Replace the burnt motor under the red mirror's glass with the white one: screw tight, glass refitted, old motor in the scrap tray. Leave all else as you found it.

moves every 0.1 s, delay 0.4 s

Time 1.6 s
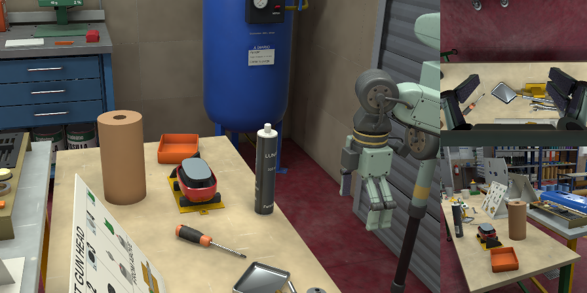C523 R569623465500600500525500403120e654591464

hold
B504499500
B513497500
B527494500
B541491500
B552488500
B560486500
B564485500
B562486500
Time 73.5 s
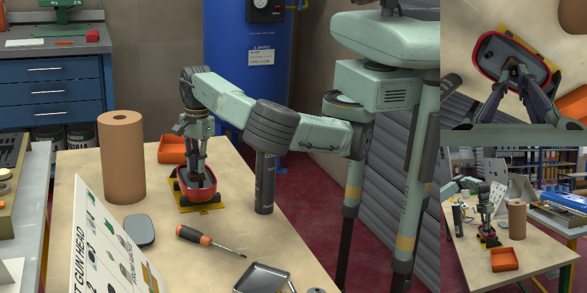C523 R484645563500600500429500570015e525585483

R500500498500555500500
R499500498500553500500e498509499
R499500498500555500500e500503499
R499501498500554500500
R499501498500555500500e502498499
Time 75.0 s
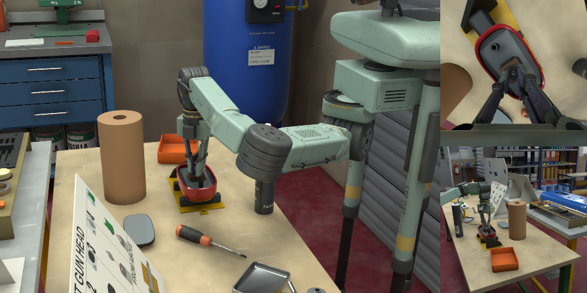C523 R483645561500600500594500466015e521598481

R499500502500553500500e498502501
R499500502500554500500e500497500
R500500502500553500500
R501500502500548500500
R500501502500538500500
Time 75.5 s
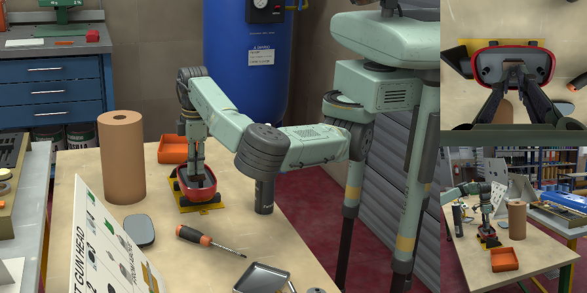C523 R482645562500600500516500401015e520598482

R500501501500526500500
R500500501500515500491
R500500501500507500500
R500500500
R500500500500493500500
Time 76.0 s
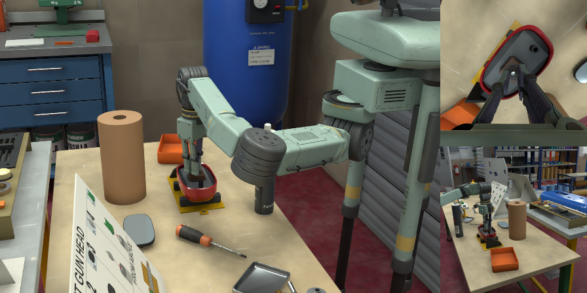C523 R482645563500600500440500420015e519601483

R500500499500483500500
R500500499500469500497e505487498
R500500498500458500500
R500500498500453500500
R500500498500452500500
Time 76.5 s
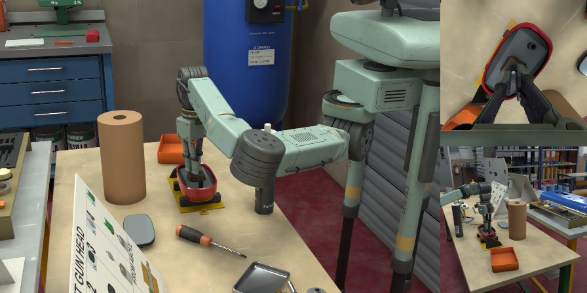C523 R482645563500600500437500422008e518602483

R501500498500452500500
R501500498500451500500
R501500498500451500500
R502500498500451500500
R502500498500452500500
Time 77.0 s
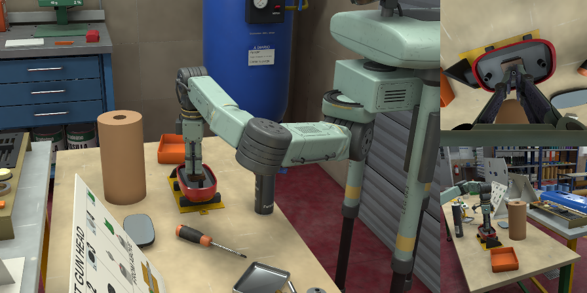C523 R482645562500600500507500400007e521595482

R502500499500452500500e505491500
R502500499500452500500e502498499
R502500500500452500500
R503500500500452500500e501500499
R503500500501452500500e501502499
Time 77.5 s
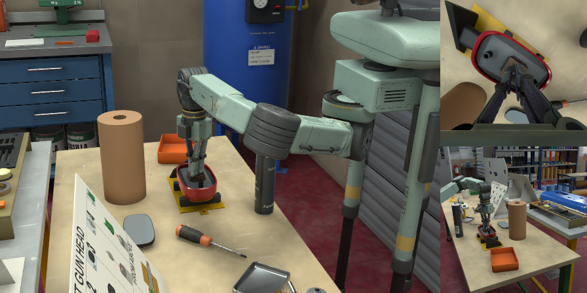C523 R482645561500600500580500440007e525587482

R502500501501452500500e501501499
R502500501500452500500e499502500
R502500502500452500500
R502500502500451500500e498504500
R501500502500452500500e499501500
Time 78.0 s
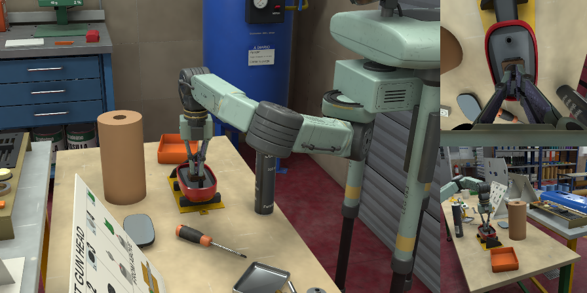C523 R483645561500600500598500521007e526586481

R501499502501451500500e500498501
R501499502500451500500e499499501
R500499502500451500500e499499501
R500499502500452500500e497504501
R499499502500451500500e498500501
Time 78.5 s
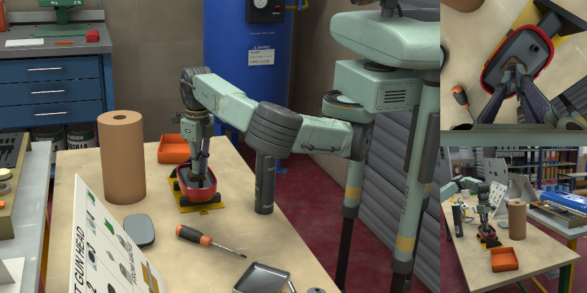C523 R484645562500600500549500587007e526586482

R499498502500451500500e498500501
R499498502500452500500e498501501
R498498502500452500500e499498502
R498498501500455500500e497504501
R499498501500470501500e497506500
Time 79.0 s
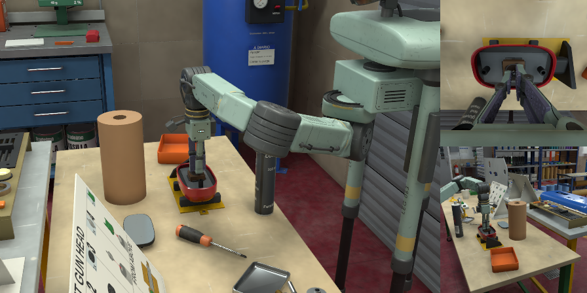C523 R484645563500600500466500594007e525586482

hold
hold
R500498500500500500500
R500498500500501500508
R500499499500507500500
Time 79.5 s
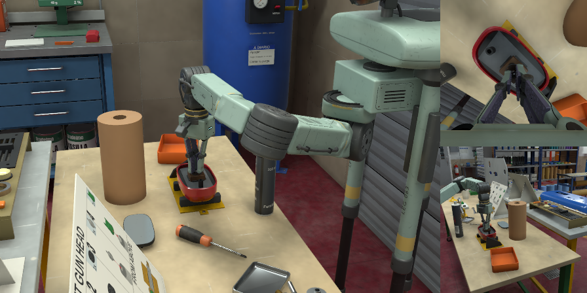C523 R484645564500600500414500551007e524588483

R500499499500515500500
R501501499500523500500
R501501499500531500500
R501501498500542500500e495518498
R501500498500549500500
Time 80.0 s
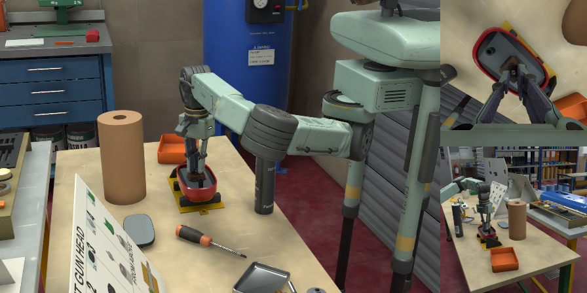C523 R484645564500600500417500556016e524588483

R501500498500553500500
R501500498500555500500
R500500498500554501500e500502499
R499501498499555500500
R499500498499554500500e501496500
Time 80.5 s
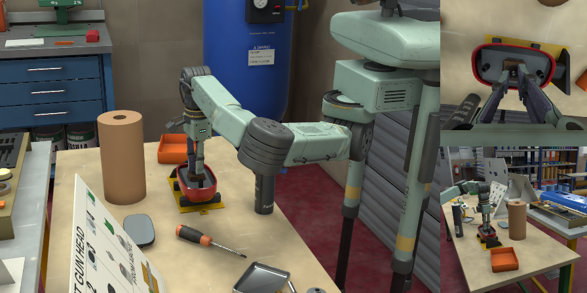C523 R484645563500600500471500596015e522595481

R499500499500555500500e502498499
R499500498500555500500
R499500499500555500500e500502499
R497500500500554500500e500498500
R497500500500554500500
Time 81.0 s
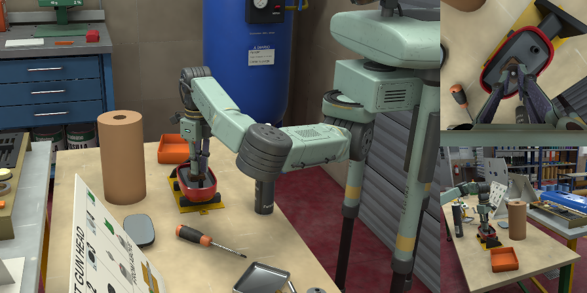C523 R484645562500600500562500579016e521598481

R498500500500555500500e500498500
R498500500500554500500e500497500
R498500500500554500500
R498500501500554500500e499500501
R498500502500554500500e499497502
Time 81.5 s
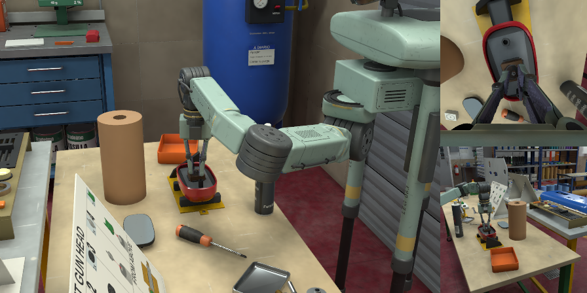C523 R483645562500600500600500494015e521599481

R499500502500555500500e498499502
R500500502500555500500e499497502
R499500502500554500500
R500500502500554500500e497503502
R500500502500553500500e500497501
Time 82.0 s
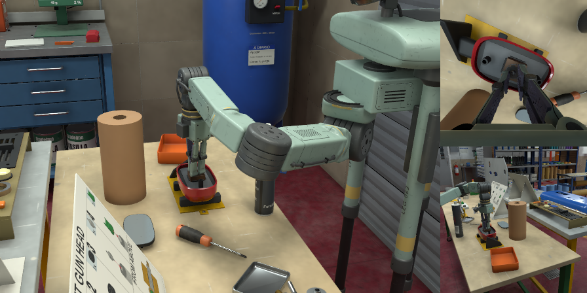C523 R482645562500600500560500420015e521598481

R500500502500546500500
R501500502500537500500
R500501501500526500500
R500501500500515500491
R500500500500507500500
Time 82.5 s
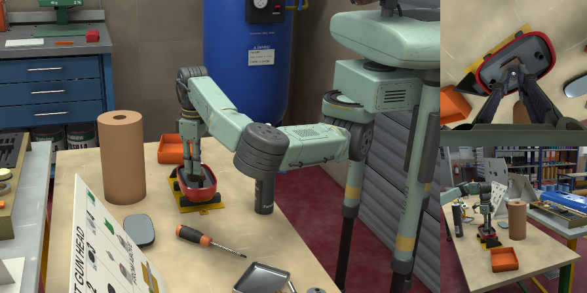C523 R482645563500600500461500408015e520598482

hold
R500500500500493500500
R499500500500483500500
R499500499500470500497
R499500498500459500500e506483499
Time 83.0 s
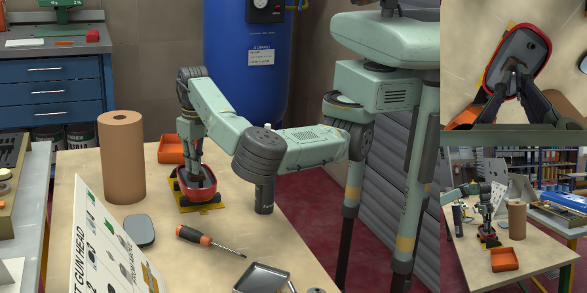C523 R482645563500600500433500426008e519601483

R499500498500452500500
R500500498500452500500
R500499498500451500500
R500499498500453500500
R501500498500452500500
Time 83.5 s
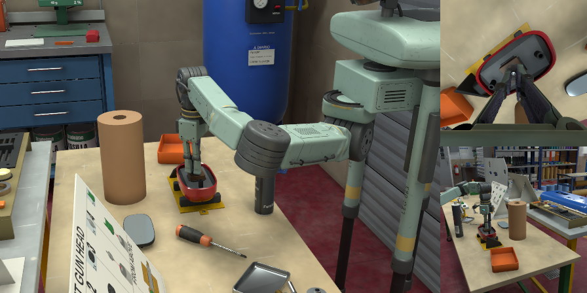C523 R482645563500600500473500404007e521597482

R501500498500451500500
R502500498500451500500e504494500
R502500498500452500500e502499499
R502500499500452500500
R502500499500451500500e501500499
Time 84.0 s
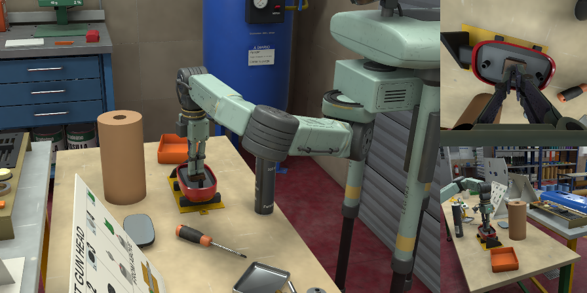C523 R482645562500600500555500417007e524588482

R502499500500451500500
R502500500500452500500e499505499
R502500500500452500500e500503499
R502500501500452500500e500501499
R502500501500451500500e499502499
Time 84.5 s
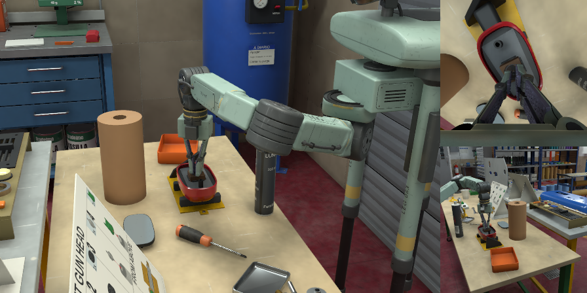C523 R483645561500600500599500487007e526585482

R502500502500453500500
R501500502500453500500e501496501
R501500501500451500500e499501500
R501500502500451500500
R501500502500452500500e498503500
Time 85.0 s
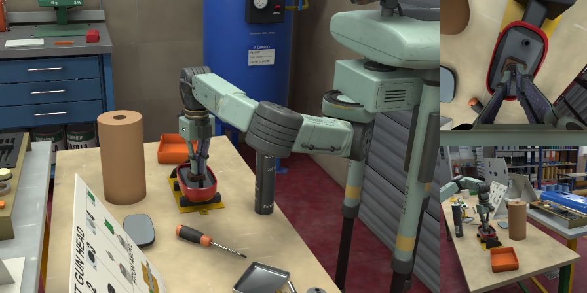C523 R484645562500600500575500566007e526586482

R500499503500452500500e498501501
R500499503501452500500e497505500
R499499502500451500500e498501501
R499499502500452500500e499499501
R499500501500451500500e497502502
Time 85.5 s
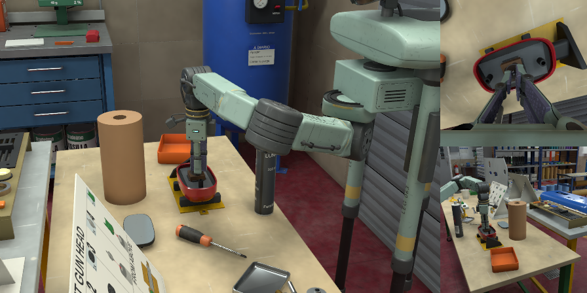C523 R484645563500600500500500600007e526585482

R499500501500455500500
R499500501500471500500e499498502
R499499500500488500500
hold
R500500500
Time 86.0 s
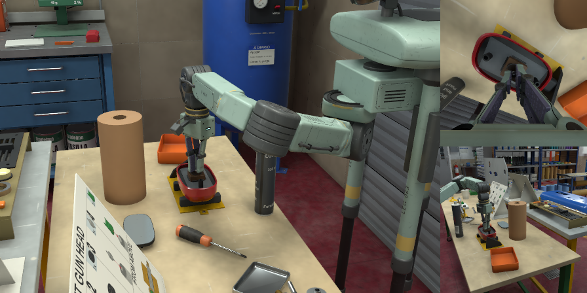C523 R484645564500600500424500565007e525586483

hold
R500498500
R500496500
R500494500
R500494500
R500494500
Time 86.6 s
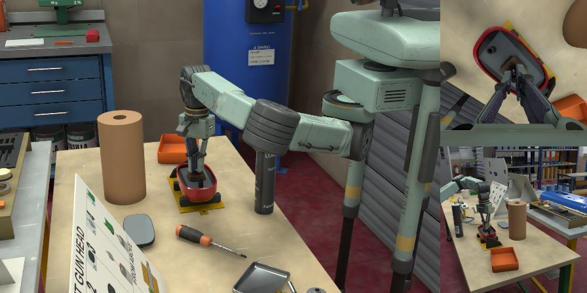C523 R484645564500600500414500551007e525585483

R500495500
R500495500
R500495500
hold
R500499500
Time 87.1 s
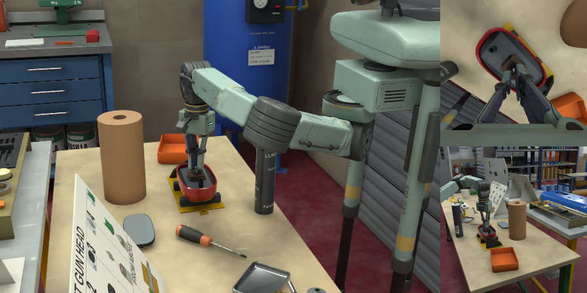C523 R484642564500600500414500551007e525584483

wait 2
R501496496500503500500
R503492491500506500500
R505493482500510500500
R507498475500513500500
R507501474500513500500
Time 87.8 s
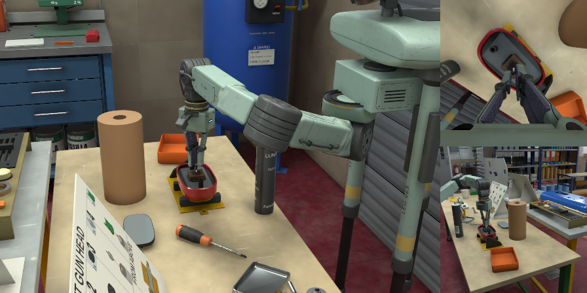C523 R484640564500600500414500551007e525583483

R506502477500511500500
R504501486499508499500
R502501491499505499500
R501501496
R501501497500501500500
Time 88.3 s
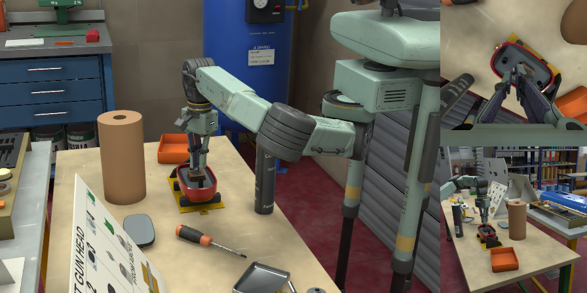C523 R486638554500600500424499565007e532586477

hold
hold
hold
hold
hold
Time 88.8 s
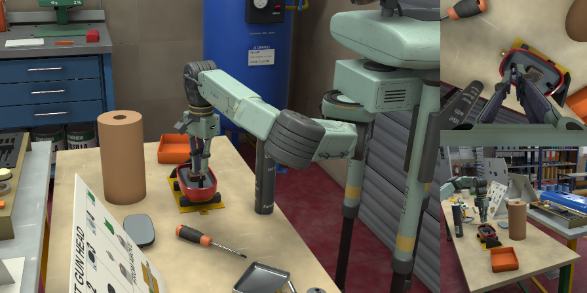C523 R488639550500600500430500571007e535588474

R500501500
R500503500
R500505500
R500506500
R500506500
R500506500
R500505500
